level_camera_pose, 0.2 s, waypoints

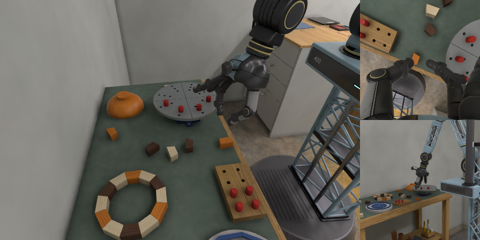R 132 361 472, -30 95 -10, -52 -7 85, 26, tips 0 -26 176, 30 123 158, 0 23 178, -30 124 157. Base. Camera 490, -1 63 78, 100 1 0
R533590368470595490448493585026t500500500i500500500m500500500r500500500 B500500500

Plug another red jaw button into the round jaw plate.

R536590355472595484436494577026i500502498r500500501
